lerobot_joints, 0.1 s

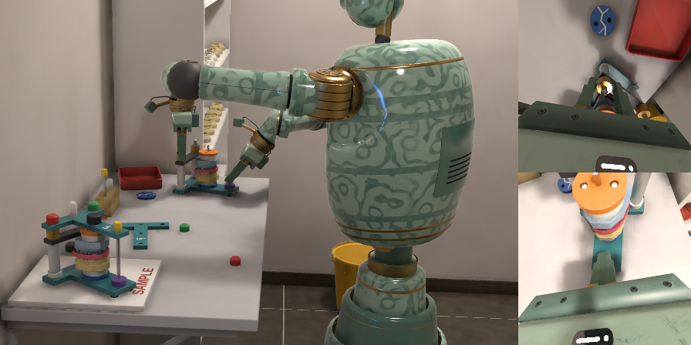R joints 71 4 -89 103 56 -92 92, 443 130 893, 50 36 -78, 58 -81 0, 0. L joints 104 39 -102 89 125 -99 126, 538 220 961, 0 0 -100, 73 -69 -1, 32. Torso joints 308. Base. Camera -849 1653 1486, 59 -76 -28, -78 -62 3
{"right_j1.pos": 70.5, "right_j2.pos": 4.0, "right_j3.pos": -88.6, "right_j4.pos": 103.0, "right_j5.pos": 56.2, "right_j6.pos": -92.3, "right_j7.pos": 91.7, "right_grip.pos": 0, "left_j1.pos": 103.9, "left_j2.pos": 39.2, "left_j3.pos": -101.5, "left_j4.pos": 89.1, "left_j5.pos": 125.0, "left_j6.pos": -99.1, "left_j7.pos": 126.3, "left_grip.pos": 29, "t1.pos": 308.1, "forward.pos": 0.0, "left.pos": 0.0, "turn_left.pos": 0.0}

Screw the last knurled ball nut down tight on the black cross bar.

{"right_j1.pos": 70.1, "right_j2.pos": 3.8, "right_j3.pos": -89.0, "right_j4.pos": 102.0, "right_j5.pos": 56.1, "right_j6.pos": -91.5, "right_j7.pos": 91.1, "right_grip.pos": 0, "left_j1.pos": 104.3, "left_j2.pos": 39.0, "left_j3.pos": -102.4, "left_j4.pos": 88.7, "left_j5.pos": 125.2, "left_j6.pos": -98.4, "left_j7.pos": 135.0, "left_grip.pos": 0, "t1.pos": 308.3, "forward.pos": 0.1, "left.pos": 0.0, "turn_left.pos": 0.0}
